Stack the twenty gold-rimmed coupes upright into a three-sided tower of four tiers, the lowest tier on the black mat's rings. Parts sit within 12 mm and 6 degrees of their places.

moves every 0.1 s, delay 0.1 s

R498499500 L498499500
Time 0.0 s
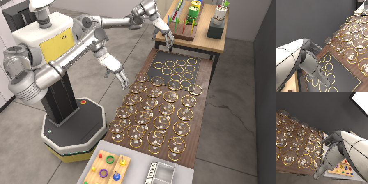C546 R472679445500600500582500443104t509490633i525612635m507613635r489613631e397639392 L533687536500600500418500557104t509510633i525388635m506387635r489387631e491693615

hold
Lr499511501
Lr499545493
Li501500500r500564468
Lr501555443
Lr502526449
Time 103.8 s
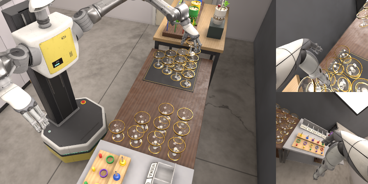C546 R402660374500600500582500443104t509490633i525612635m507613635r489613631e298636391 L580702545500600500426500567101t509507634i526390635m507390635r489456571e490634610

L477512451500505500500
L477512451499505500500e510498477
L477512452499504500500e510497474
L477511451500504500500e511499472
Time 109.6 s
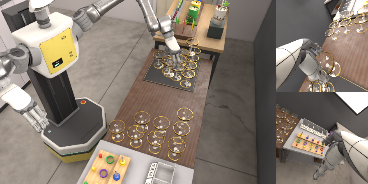C546 R402660374500600500582500443104t509490633i525612635m507613635r489613631e298636391 L549705516500600499449501586079t511497634i526402635m507401636r489453560e490630608

L517496553t499488500e487507525
L517497552t499488500e488506521
L519496552t499488500e489505518
L520496552t499488500e491505514
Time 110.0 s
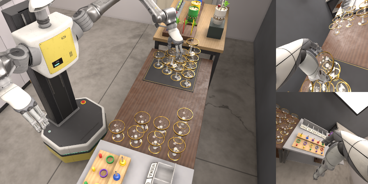C546 R402660374500600500582500443104t509490633i525612635m507613635r489613631e298636391 L556704539500600499449500586079t511497634i526402635m507401636r489453560e483633620

L521497551t499488500
L522498550t499488500
L522499547t499488500
L520500543t499488500
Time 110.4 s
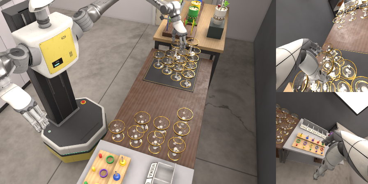C546 R402660374500600500582500443104t509490633i525612635m507613635r489613631e298636391 L565703560500600499449500586079t511497634i526402635m507401636r489453560e480635625

L515502531t499488500
L509503519t499488500
L503502508t499488500
Lt499488500
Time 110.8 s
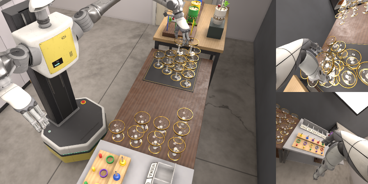C546 R402660374500600500582500443104t509490633i525612635m507613635r489613631e298636391 L571705572500600500449500586079t511497634i526402635m507401636r489453560e481637625

Lt499488500
Lt499488500
Lt499488500
Lt499488500
Lt499488500
L498498499t499488500
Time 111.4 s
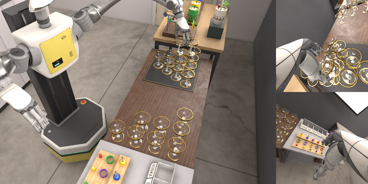C546 R402660374500600500582500443104t509490633i525612635m507613635r489613631e298636391 L571705572500600500449500586079t511497634i526402635m507401636r489453560e481637625

Lt499488500
Lt499488500
L499499500t499488500
Lt499488500
L499501500500499499500t499488500
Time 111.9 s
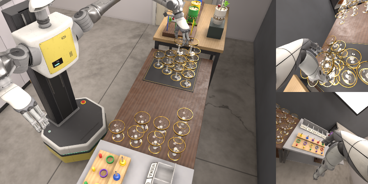C546 R402660374500600500582500443104t509490633i525612635m507613635r489613631e298636391 L571705572500600500449500586079t511497634i526402635m507401636r489453560e481637625

L498505500500499497500t499488500
L498508500500499496500t499488500
L498509501t499488500
L499507501t499494501i500503501m500503500
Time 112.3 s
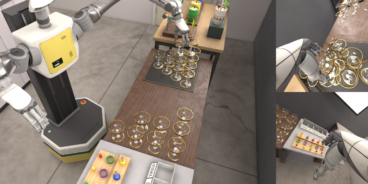C546 R402660374500600500582500443104t509490633i525612635m507613635r489613631e299636391 L571708572504600500448502585079t511497634i526402635m507401636r489453560e480638627

L499505500t500499500i500500501m500501500
Lt500501500i500499500m500499500
L498500500m500499500
Lt500501500i500499499m500499500
Lt500501500i500498500m500498500
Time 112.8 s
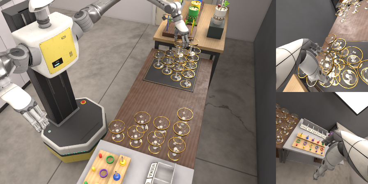C546 R402660374500600500582500443104t509490633i525612635m507613635r489613631e299636391 L571710572504600500448502585082t511498634i526401636m507399636r489453560e480638627

Lt499505500i500495500m500495500
L499498500t499506500i500494500m500494500r500502505
L499491501500501501500t499504500i499496500m500496500
L499483500500501502500t500501500m500499500r500501506e502494495
L499474493500500502500t500503500i499496500m500497500r500501506
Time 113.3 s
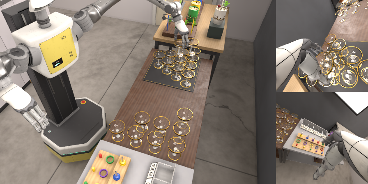C546 R402660374500600500582500443104t509490633i525612635m507613635r489613631e299636391 L571709572503600500448501586094t510504634i526395635m507394636r489455564e480638627

L498470483500499502500i500496500m500496500r500501505
L497479468500498502500r500501504
L496491453500496501500t500501500r500501502
L496502445500495500500
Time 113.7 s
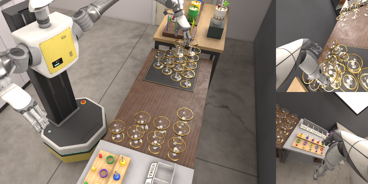C546 R402660374500600500582500443104t509490633i525612635m507613635r489613631e298636391 L570699565500600500447500585101t509507634i526390635m507390636r489456570e481635624

L495508443500495499500e515492474
L495510443500495499500e516491470
L495511444500494499500e517492467
L495512444499494500500e518494464
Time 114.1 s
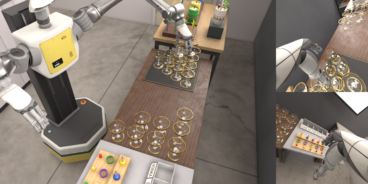C546 R402660374500600500582500443104t509490633i525612635m507613635r489613631e299636391 L569701541500600501441499581101t509508634i526390635m507390636r489457571e487632614

L495512444499494500500e517494461
L495512444499494499500
L495511444500494499500
L495512444500493499500
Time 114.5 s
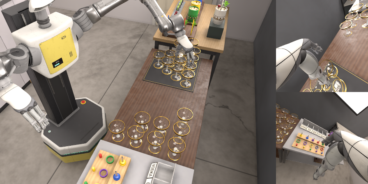C546 R402660374500600500582500443104t509490633i525612635m507613635r489613631e298636391 L568707517500600500434499575101t509508634i526390635m507390636r489457571e494629598

L495512444499493499500e513500450
L496512444499494499500
L496511444500494499500
L496512444500494499500
